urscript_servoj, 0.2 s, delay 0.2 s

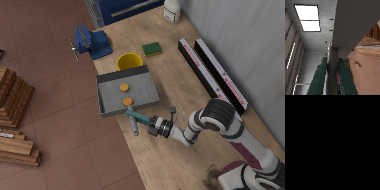R joints -35 44 134 25 -102 -54, 402 316 1074, 74 67 -6, -9 1 -100, 22. Camera 64 361 1907, 43 -13 -89, -40 -91 -5
servoj([-0.6091, 0.7602, 2.3400, 0.4294, -1.7762, -0.9462])
rq_move(186)

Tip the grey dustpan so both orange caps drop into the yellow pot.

servoj([-0.7588, 0.7723, 2.2667, 0.7043, -1.7019, -1.0063])
rq_move(254)
